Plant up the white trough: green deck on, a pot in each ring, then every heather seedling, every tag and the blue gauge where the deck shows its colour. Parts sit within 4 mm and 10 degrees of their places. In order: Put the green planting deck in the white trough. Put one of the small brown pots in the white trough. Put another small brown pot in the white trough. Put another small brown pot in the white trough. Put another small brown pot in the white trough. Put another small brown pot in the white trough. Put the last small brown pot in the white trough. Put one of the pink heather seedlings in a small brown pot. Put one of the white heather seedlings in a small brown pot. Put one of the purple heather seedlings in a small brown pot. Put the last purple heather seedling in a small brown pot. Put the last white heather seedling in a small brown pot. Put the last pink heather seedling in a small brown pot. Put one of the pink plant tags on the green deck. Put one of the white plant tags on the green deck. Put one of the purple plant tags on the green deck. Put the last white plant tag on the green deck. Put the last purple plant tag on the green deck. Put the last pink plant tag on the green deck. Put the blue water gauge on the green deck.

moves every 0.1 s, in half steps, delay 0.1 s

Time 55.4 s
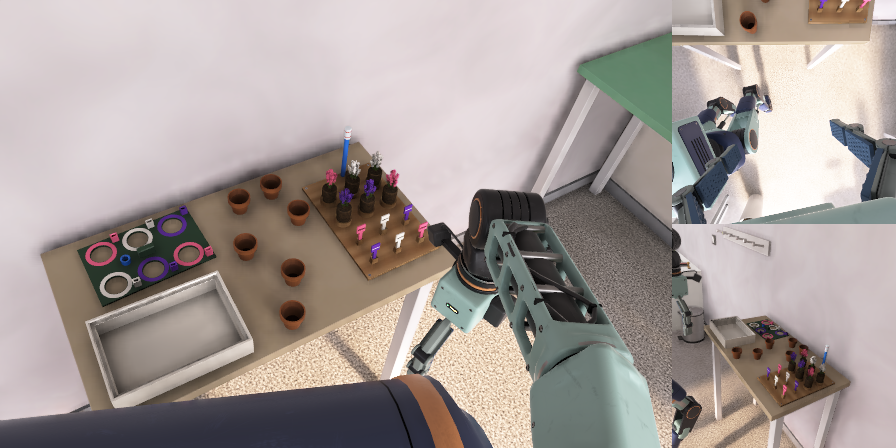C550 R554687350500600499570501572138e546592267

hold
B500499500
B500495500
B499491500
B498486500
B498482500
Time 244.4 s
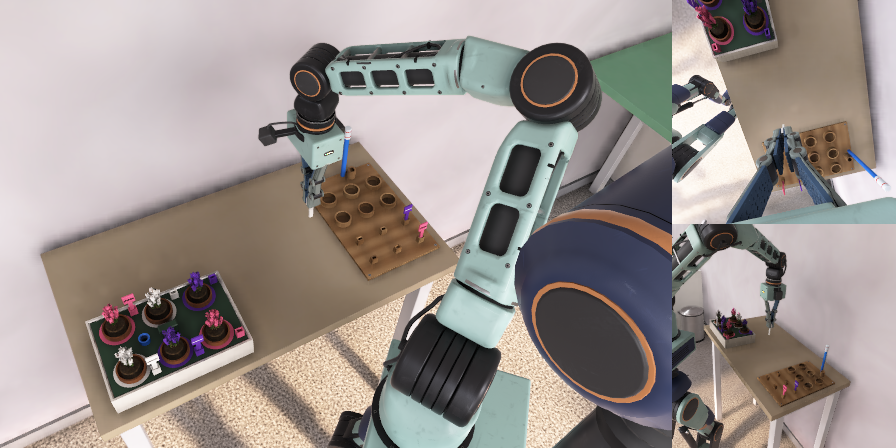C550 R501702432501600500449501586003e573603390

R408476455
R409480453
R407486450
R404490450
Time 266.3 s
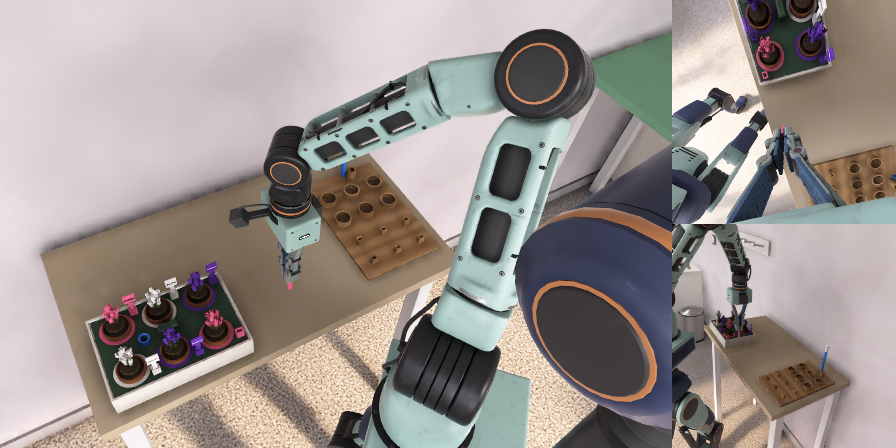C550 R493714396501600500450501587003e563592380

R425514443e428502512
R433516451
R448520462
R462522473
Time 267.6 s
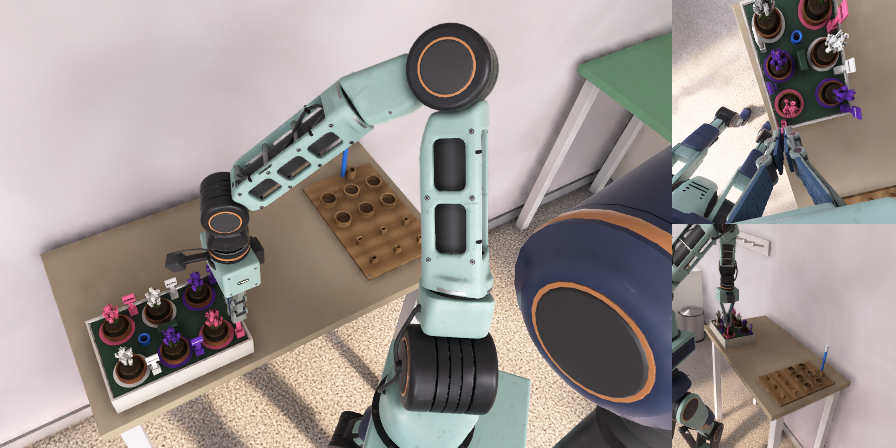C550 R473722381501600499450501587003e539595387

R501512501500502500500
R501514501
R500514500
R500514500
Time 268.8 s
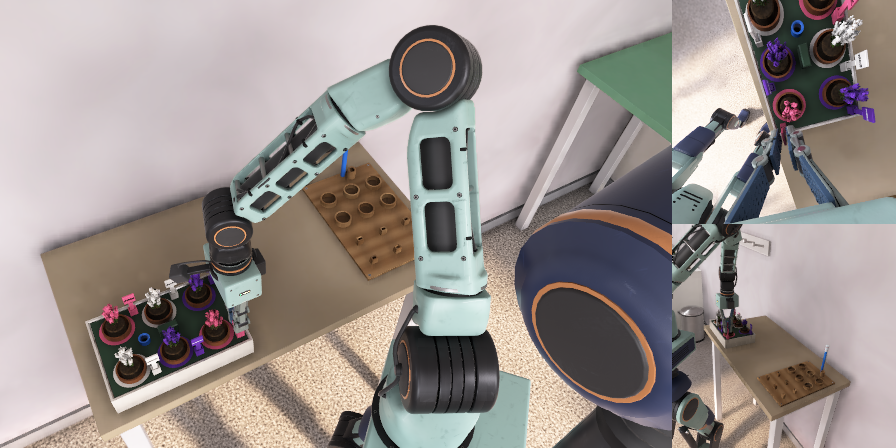C550 R473729381500600500451500587014e536598390

hold
hold
hold
hold
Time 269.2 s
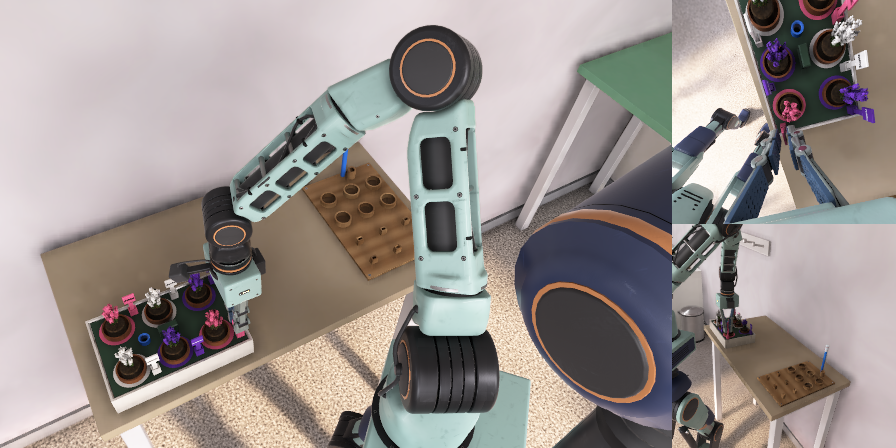C550 R473729381500600499451501587014e536598390

hold
R500492500
R501478501
R505460510
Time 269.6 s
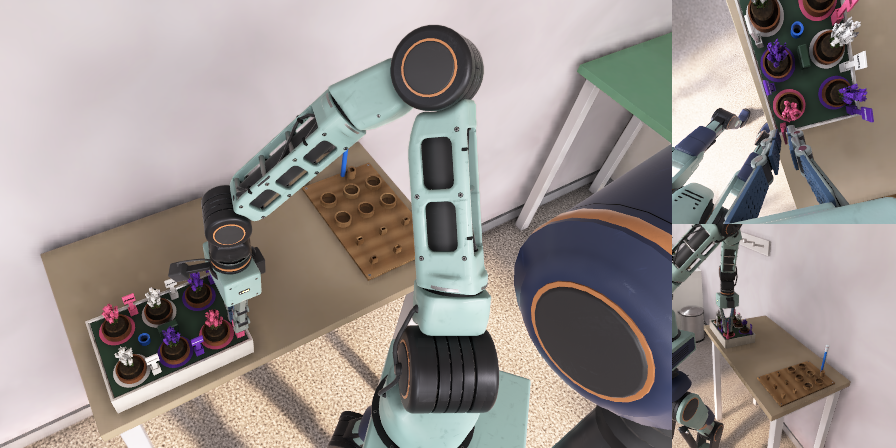C550 R473728381500600499451501587014e536598389

R508446521500500500517
R520442543
R529440566
R534450581e556494493
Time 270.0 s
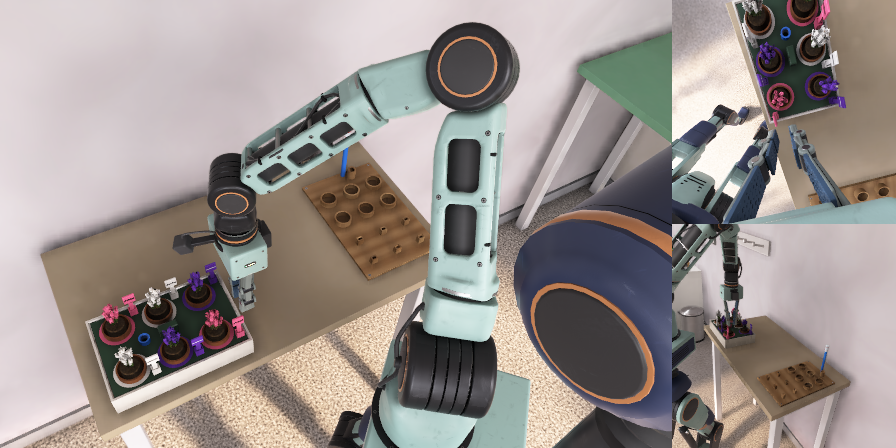C550 R476716388500600500451500587026e545594386

R537458589
R538468594
R540472595
R540476595
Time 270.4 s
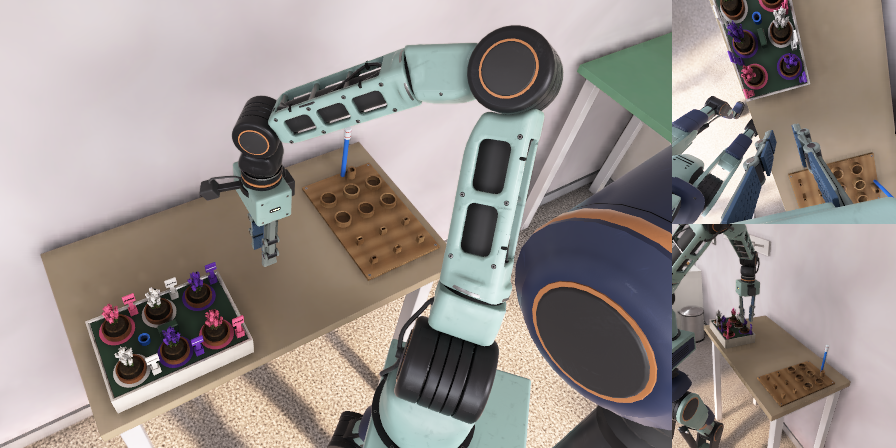C550 R484707408500600499451501587031e557594386

R540480595
R540484595
R541486596
R540488595
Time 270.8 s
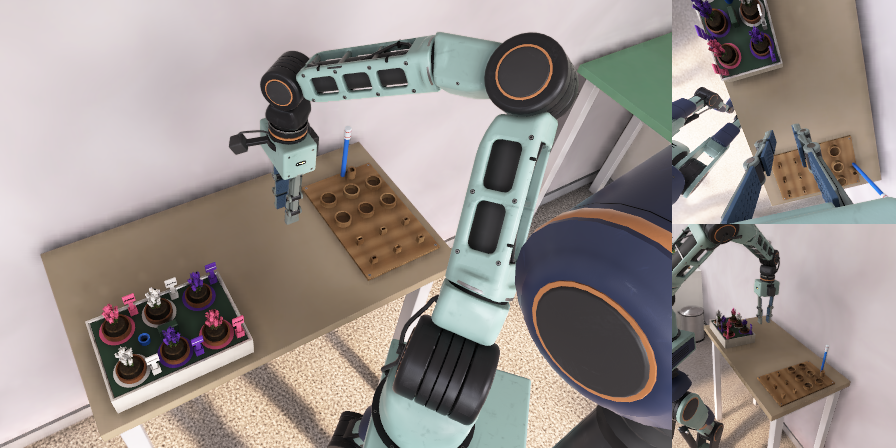C550 R493702429500600499451501587031e564599390

R538490596
R541492599
R541494596e499530527
R540498595
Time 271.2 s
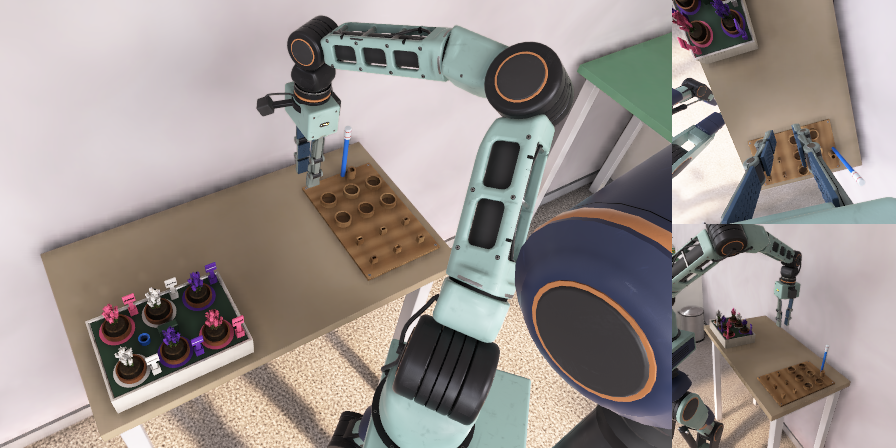C550 R502700450500600498451501587031e567607396

R537498595
R538500596
R541502596
R538506594
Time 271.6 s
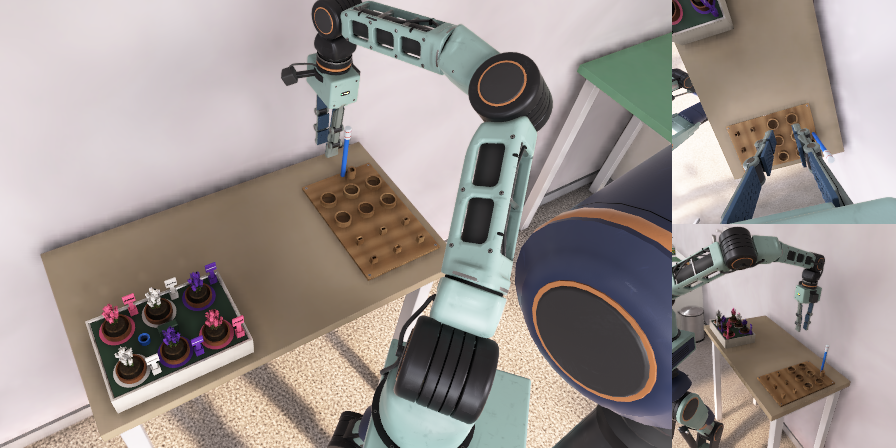C550 R511700471499600498451501587031e566616404

R535510591
R534512584
R528514570
R521518556
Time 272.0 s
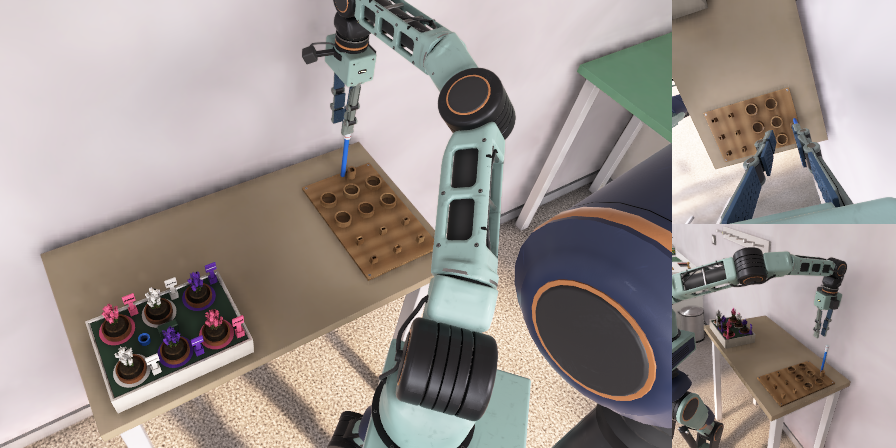C550 R519702490499600498451501587031e559629412

R515520542
R509520525
R503516511
R500508506
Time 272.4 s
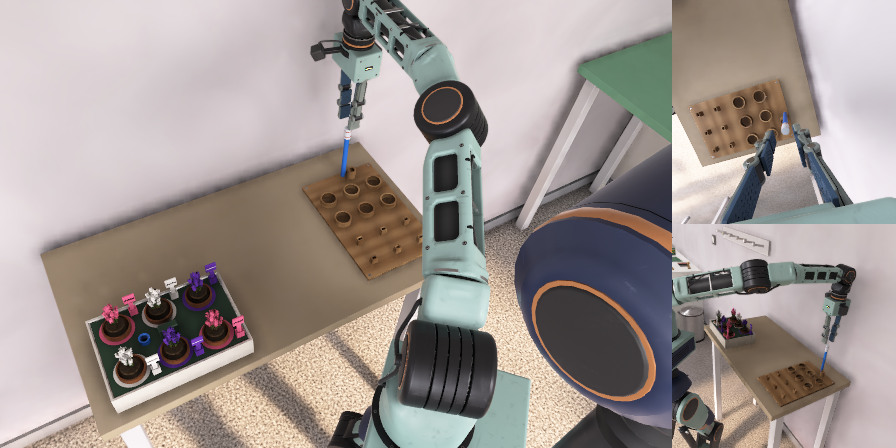C550 R522707498499600498451501587031e553638416

hold
hold
hold
hold
R500510500
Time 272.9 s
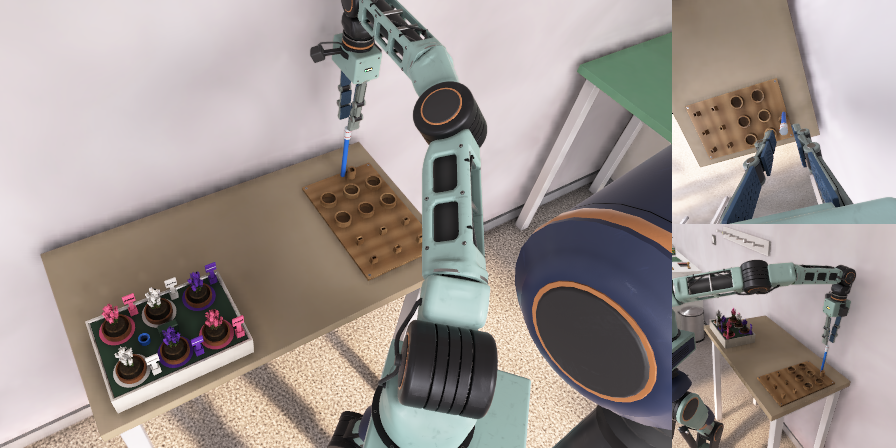C550 R522707498499600499451500587031e552638417

R501520499
R501530499500498500500
R501532501
R501530501
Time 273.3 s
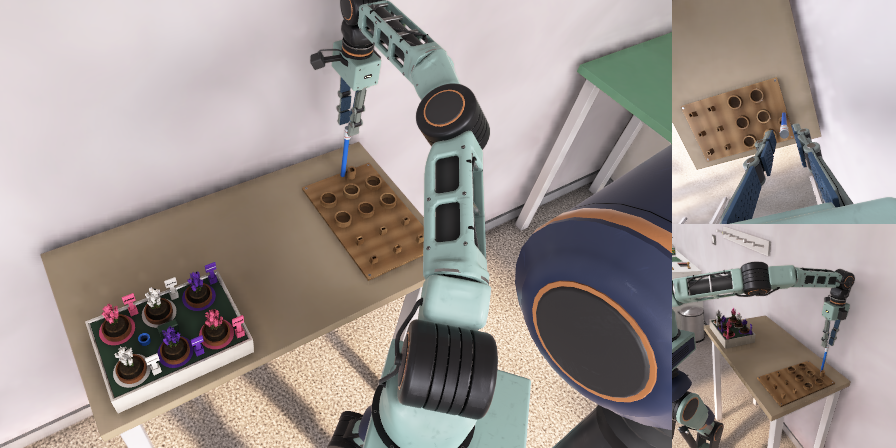C550 R522712498500600499450500586031e554639417

R500522500
R500514500
R500510500
hold
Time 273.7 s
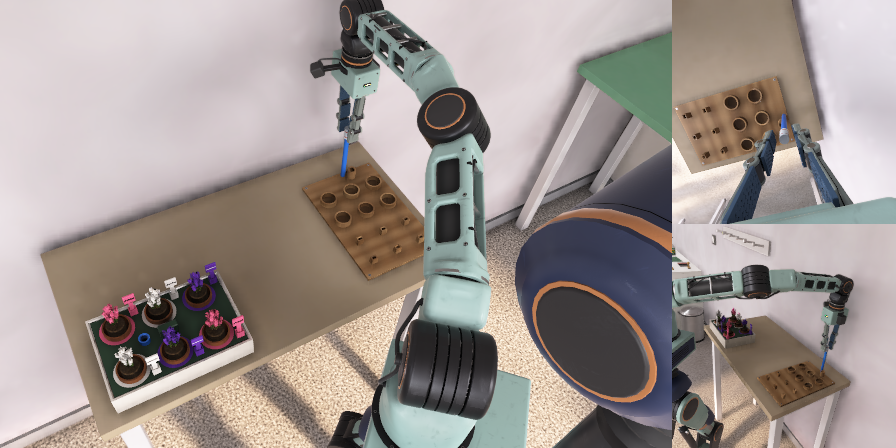C550 R522717498499600499450500587031e555642417

hold
hold
R500500500500500500479
hold
hold
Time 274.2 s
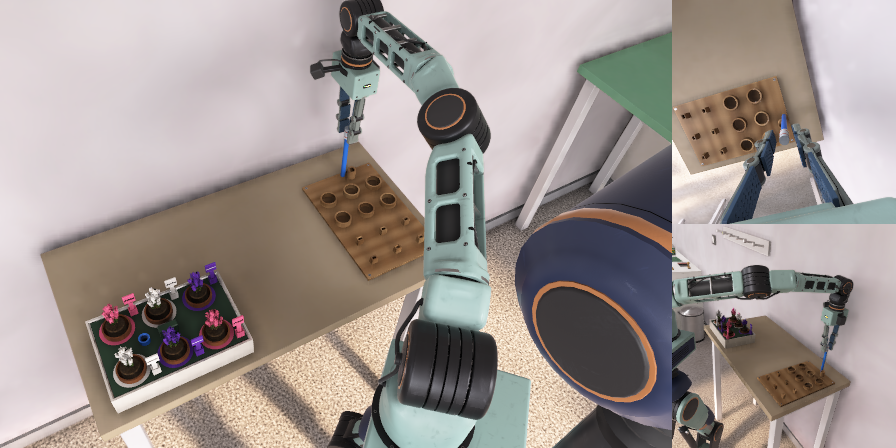C550 R522717498499600499450500587029e555642417

hold
hold
hold
R500500500500500500495
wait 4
R500490500
R500478500
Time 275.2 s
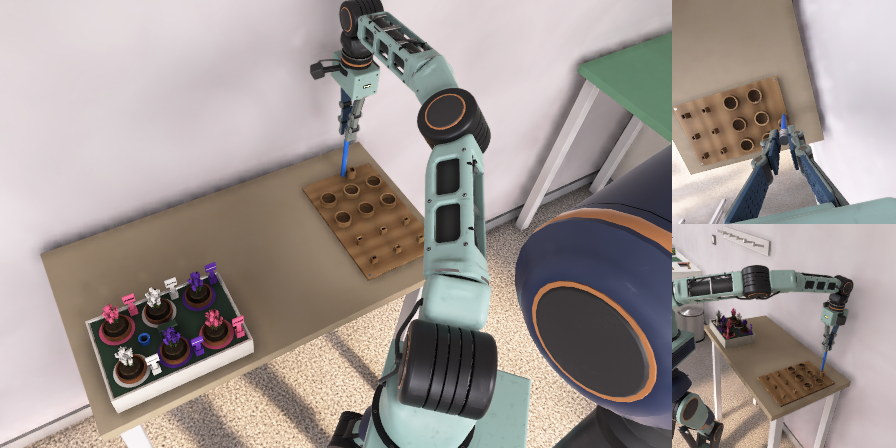C550 R522717498499600499450500587014e555642417

R499460499
R497446497
R493434490
R485430478
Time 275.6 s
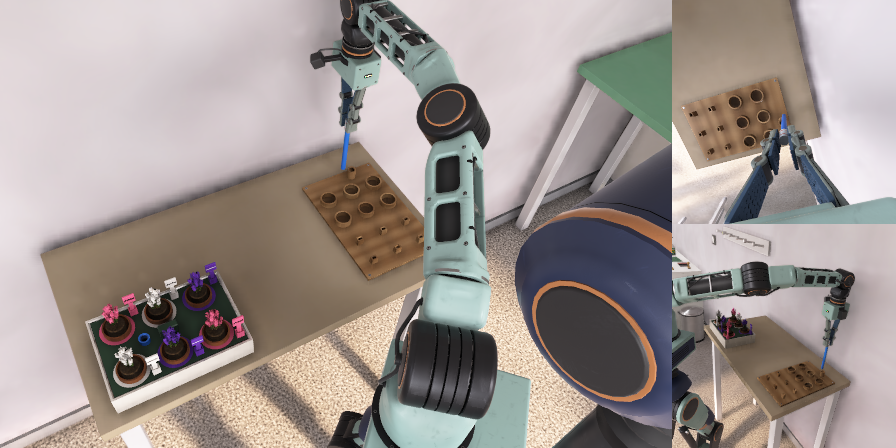C550 R522709498499600499450500587014e554639416

R469428457e506438476
R457434440
R447440428
R443450424
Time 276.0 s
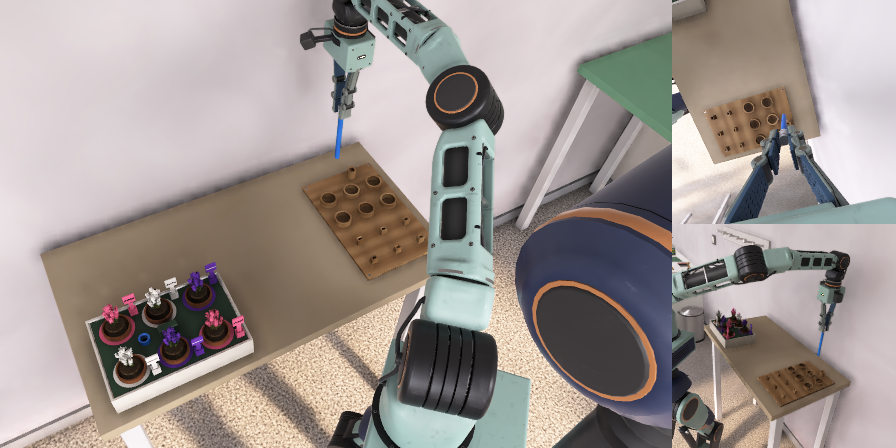C550 R516694490500600500450500587014e555626411

R440458421
R438462420
R438466417
R438470417
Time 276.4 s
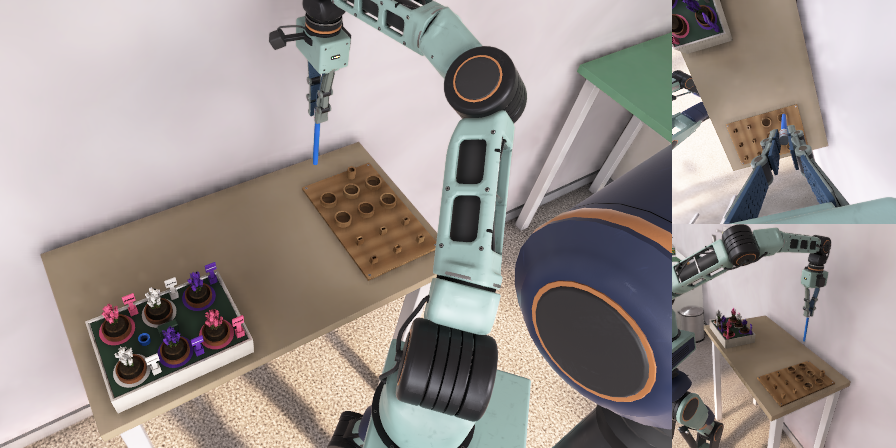C550 R503684472500600500450500587014e557614404

R437472418
R435474417e483460468
R435478414
R437480413
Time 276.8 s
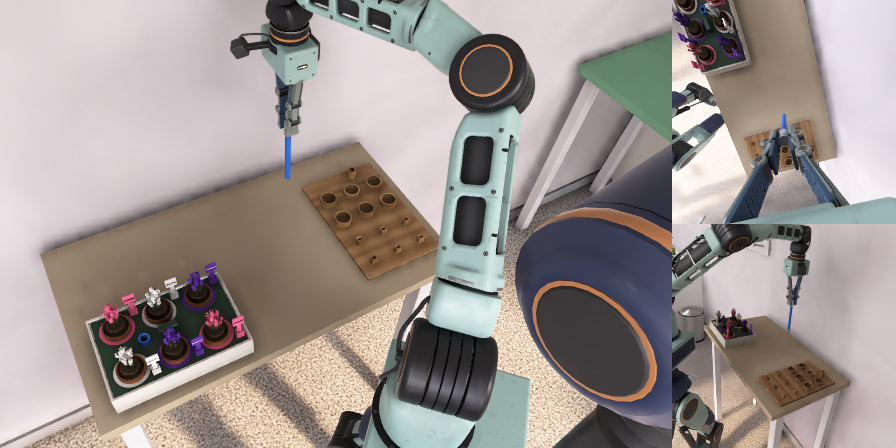C550 R489677454500600500450500587014e555604397

R437484416
R437486416
R435488414
R437490416
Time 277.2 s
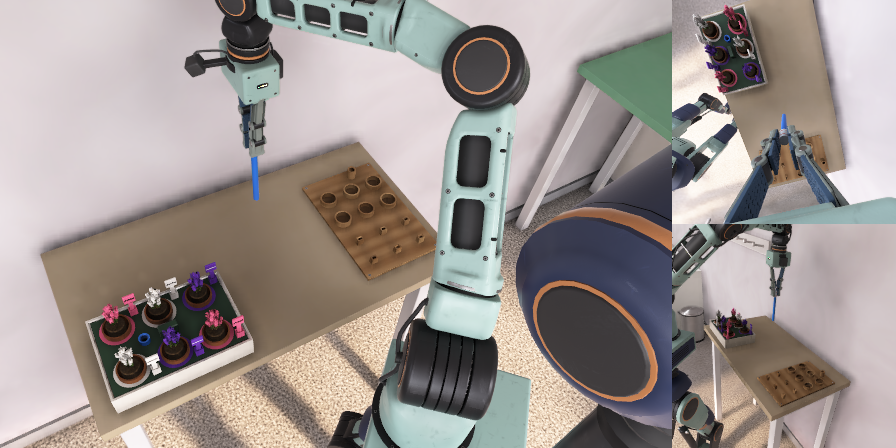C550 R475674435500600500450500587014e550598391

R434494413e462482476
R435498414
R434500413
R437504416
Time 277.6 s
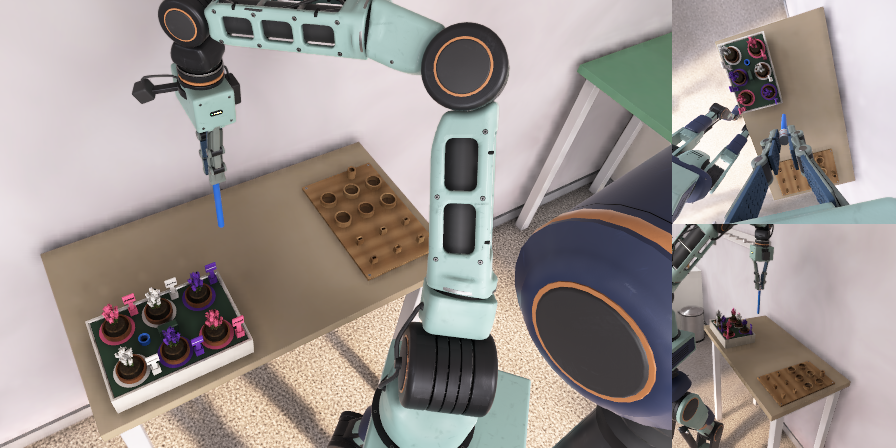C550 R461672416501600500450500587014e542594386

R435510414
R437516416
R437524416
R438532420
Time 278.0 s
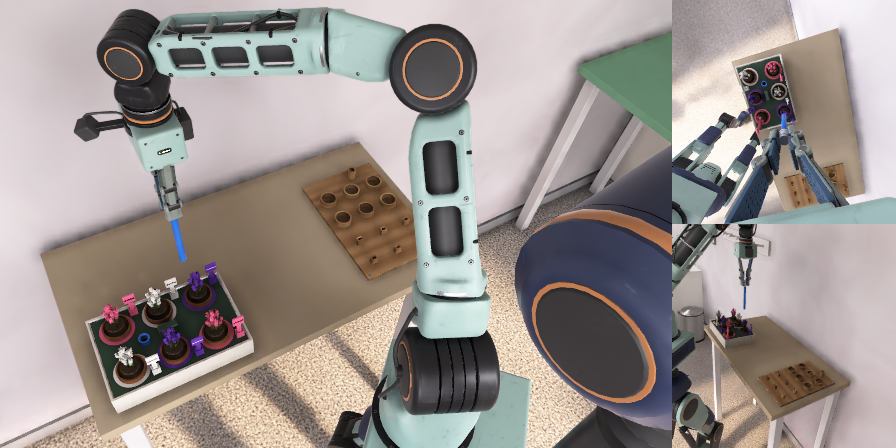C550 R445675395501600500450500587014e529595384

R444546425e443510493
R450556434
R463564452
R476568470
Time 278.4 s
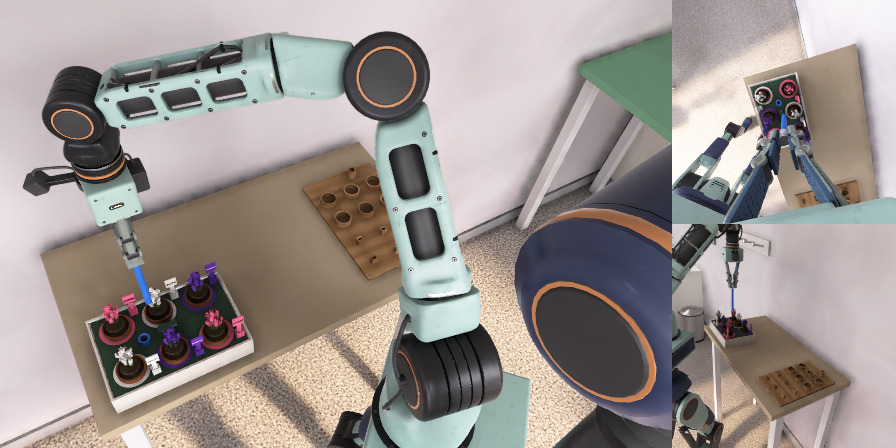C550 R434684381501600500450501587014e519597383

R488562483
R496550493
R500536500
R500522503
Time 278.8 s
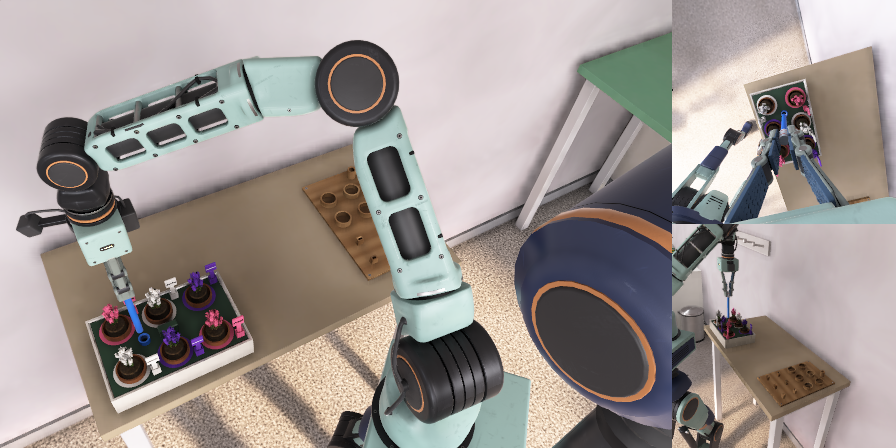C550 R430698376501600500450501587014e513601385

R501510501
hold
R500500500
hold
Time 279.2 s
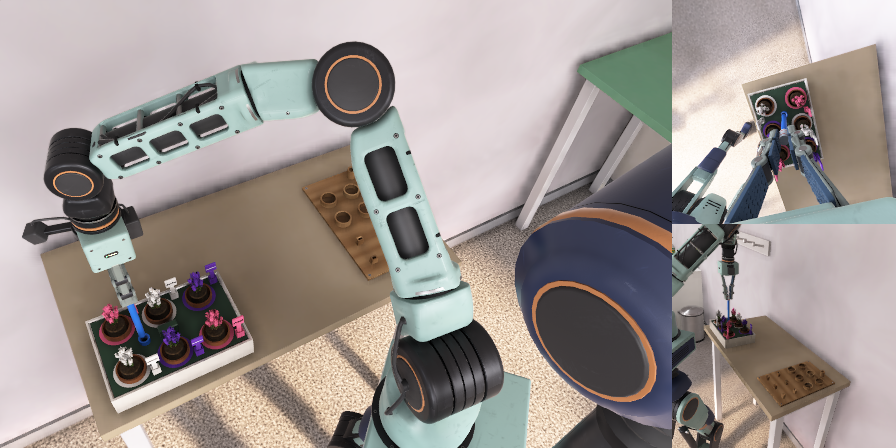C550 R431701376501600500450500587014e513602386

hold
R500506500
R501512501500502500500
R501514501
R500514500
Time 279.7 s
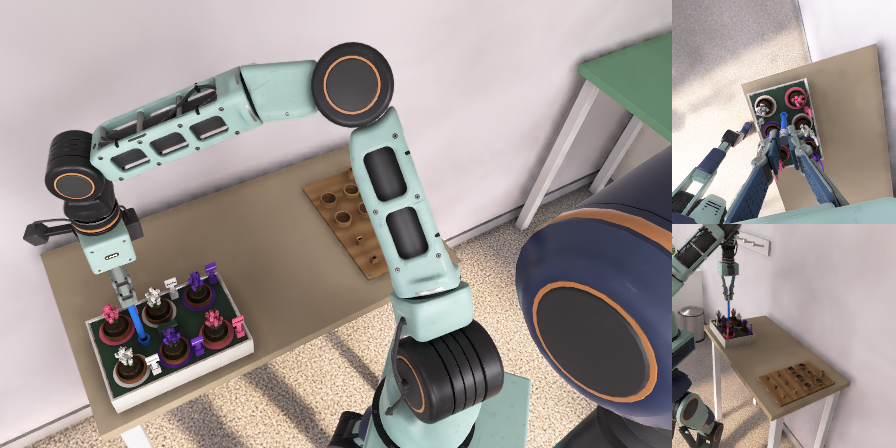C550 R431702377501600500450501587014e512603387

R500516500
R500518500
R500526500
R500534500
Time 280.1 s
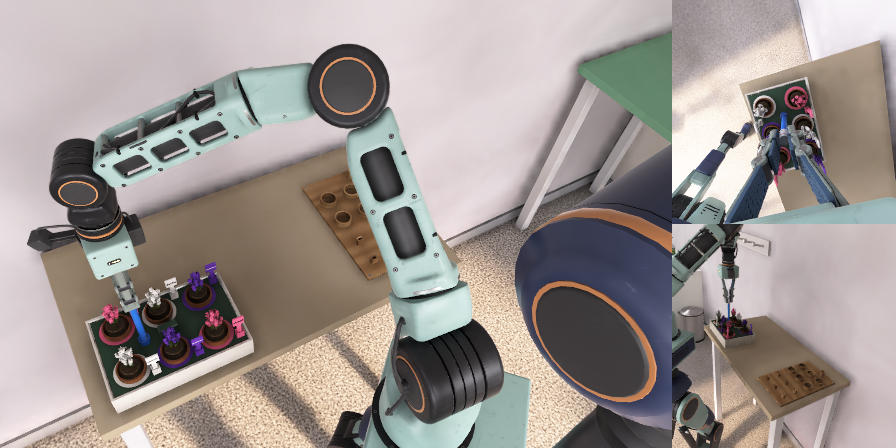C550 R431706377501600500451501587014e511604387

R500538500
R500534500
R500526500e490508502
R500518500e493504499
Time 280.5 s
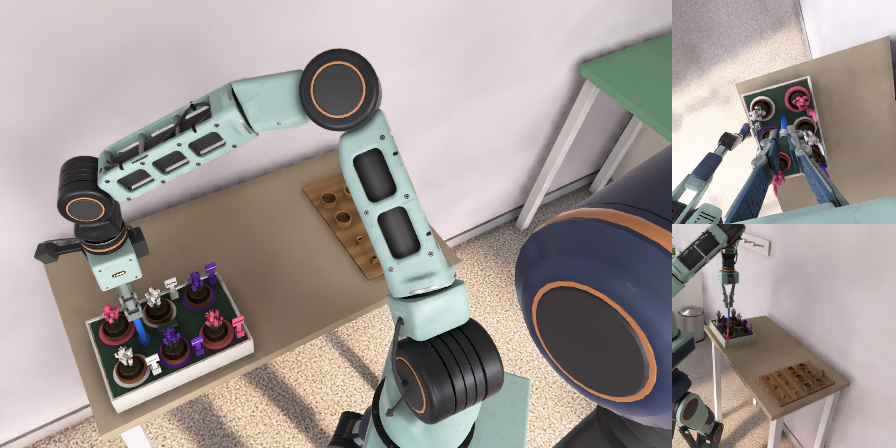C550 R431713376501600500451501587014e509607389

R500514500e494504500
R500510500500500500513e496504502
Re499502501
hold
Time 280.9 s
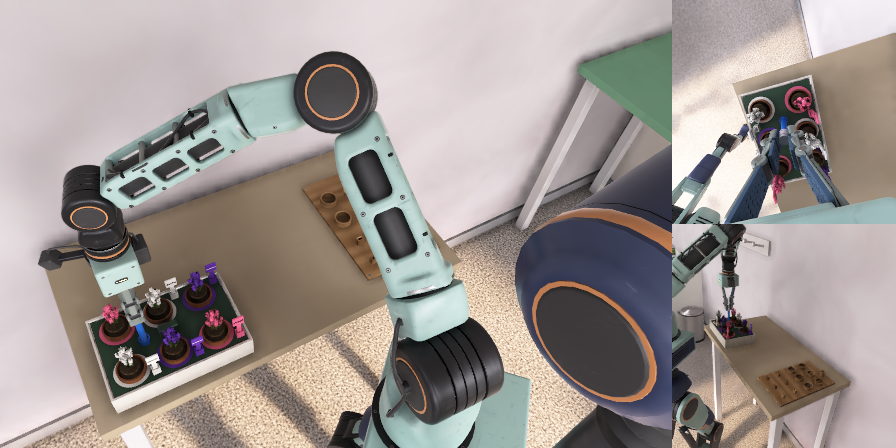C550 R431717376501600500451501587016e508608389

hold
hold
hold
hold
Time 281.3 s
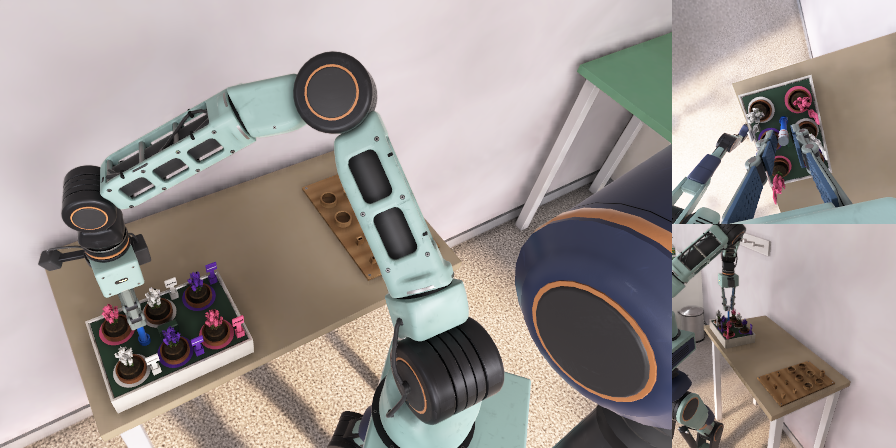C550 R431717376501600500451501587027e508608389

hold
hold
hold
hold
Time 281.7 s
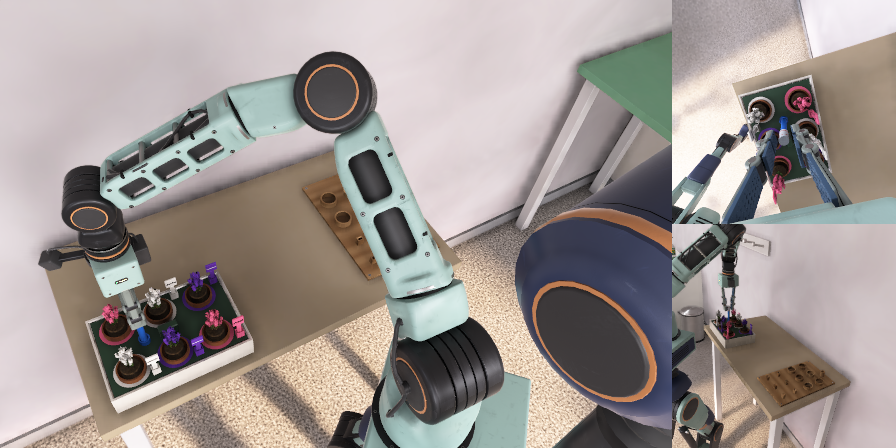C550 R431717376501600500451501587027e508608389

hold
R500490500
R500478500
R500458500
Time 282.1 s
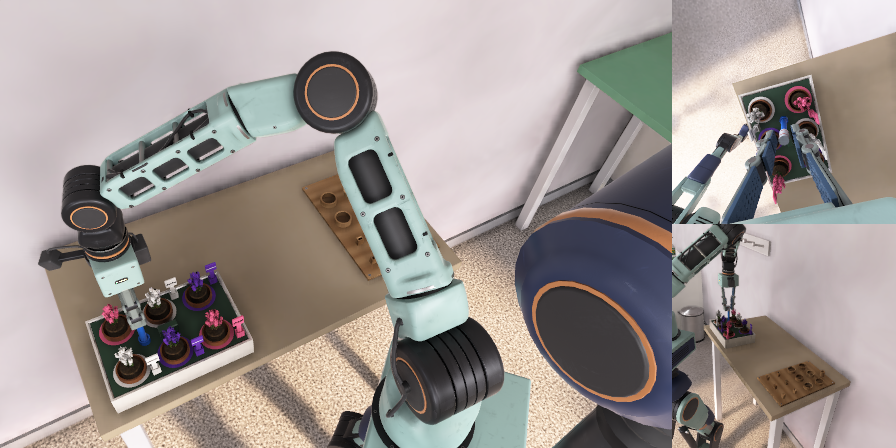C550 R431716376501600500451501587027e508608389

R501440496
R511428483
R522426465499500499540
R532438445499500499540e534452461
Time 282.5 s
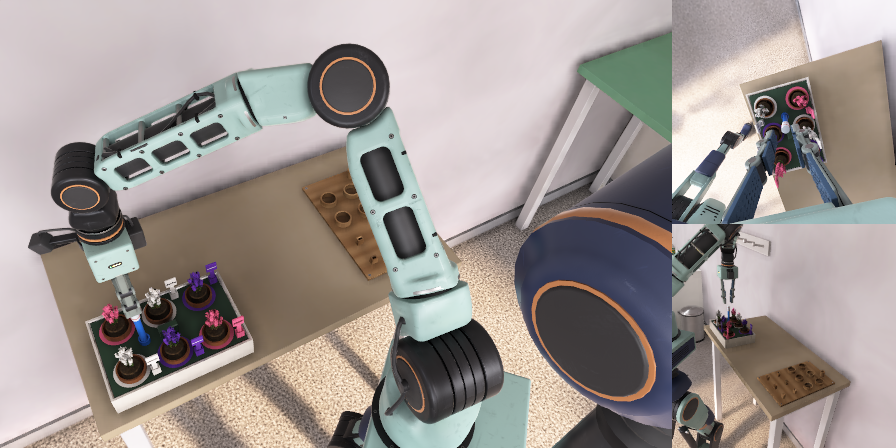C550 R431704375500600500451500587027e512603386

R540456431500500500540e534452455
R543478425500500500540
R539500435499500499534
R528518452
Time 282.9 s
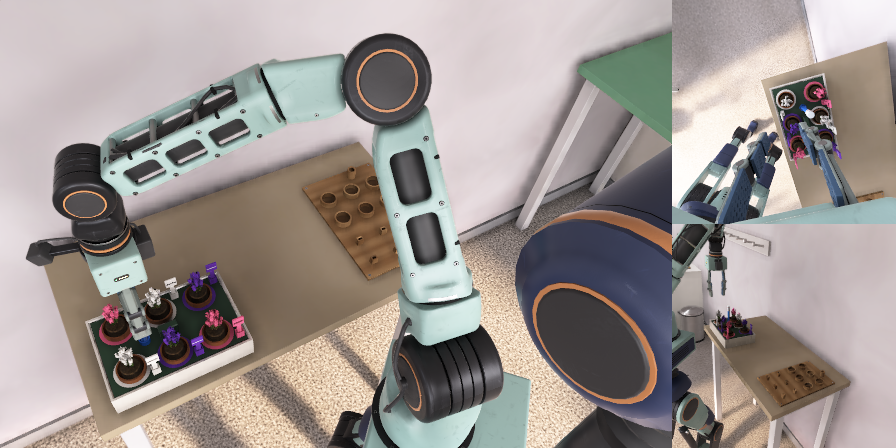C550 R441694359500600500451500587067e521592376

R520526464
R509526481
R503520494
R501512499
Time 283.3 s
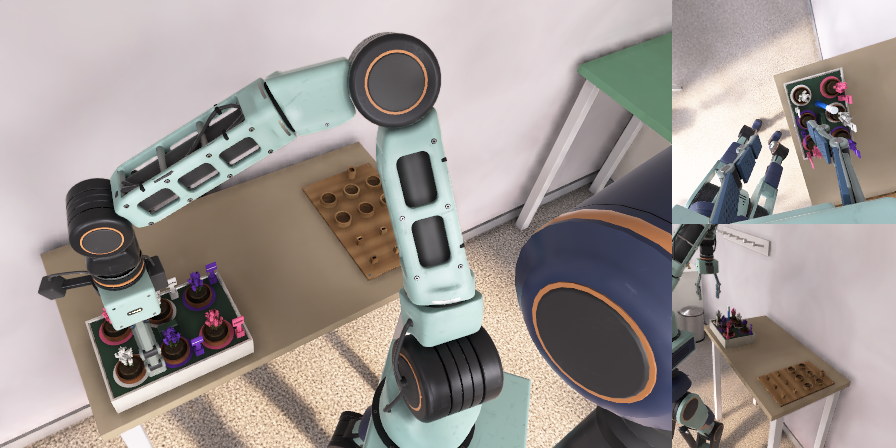C550 R444698353501600500451501587080e520591375

hold
R500500500
hold
hold
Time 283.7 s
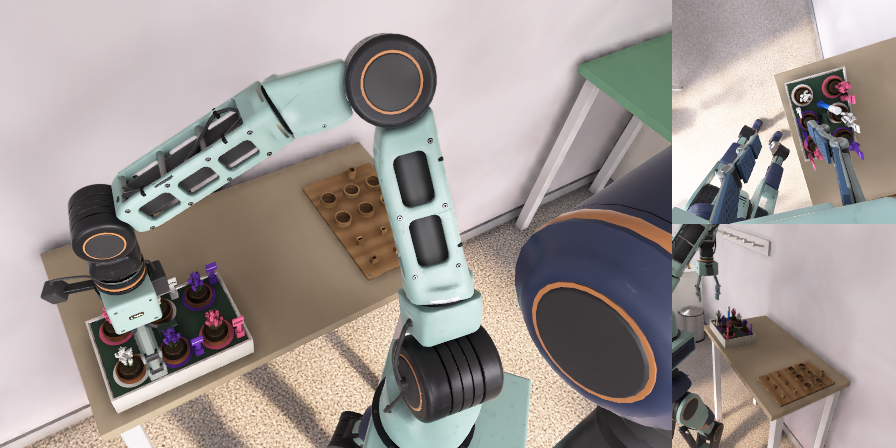C550 R445700353501600499451501587080e520592376

hold
hold
hold
hold
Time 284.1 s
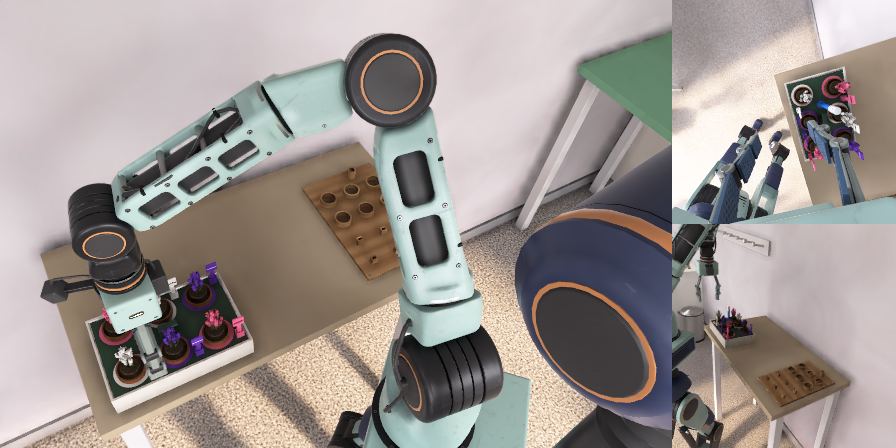C550 R444700353501600499451501587080e520592376

hold
hold
hold
hold
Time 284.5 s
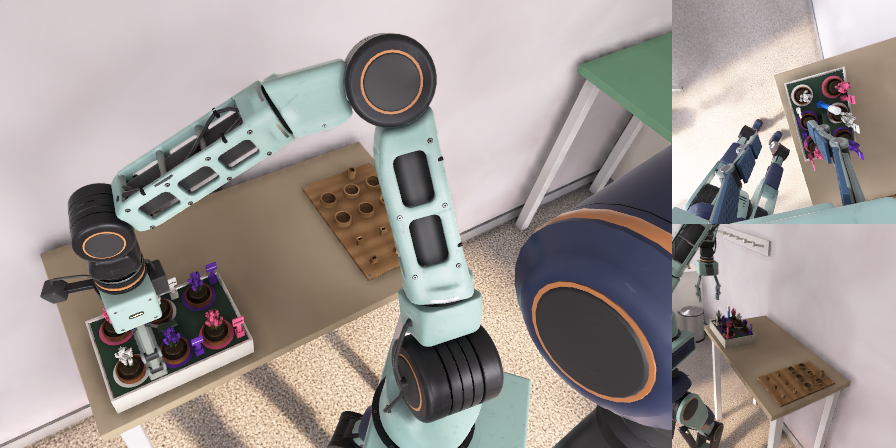C550 R444700353501600499451501587080e520592376

done
